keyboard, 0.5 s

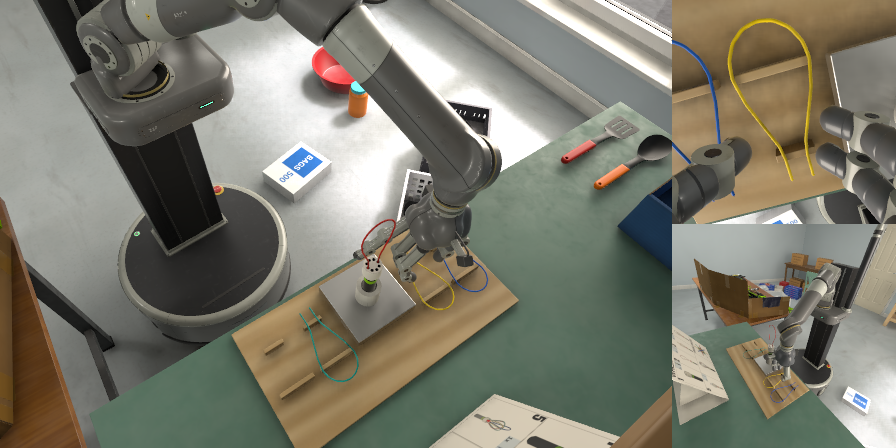R 193 768 443, -4 100 -1, -96 -4 -27, 49, tips 0 -37 176, 30 35 178, 0 35 178, -30 125 157. Base. Camera 841, 2 83 56, 100 -2 0

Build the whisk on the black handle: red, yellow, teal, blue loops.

> f29 s1 x1
